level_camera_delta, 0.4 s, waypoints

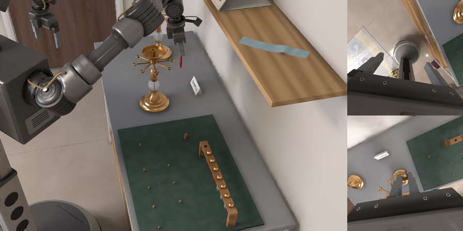R 46 974 1452, 17 99 1, 8 0 -100, 17. L -502 948 1487, 0 100 0, 82 0 -57, 110. Base. Camera 1312, 1 68 74, 100 -1 0

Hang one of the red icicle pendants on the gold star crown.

R426496632501461500483 L500500500 B500500500
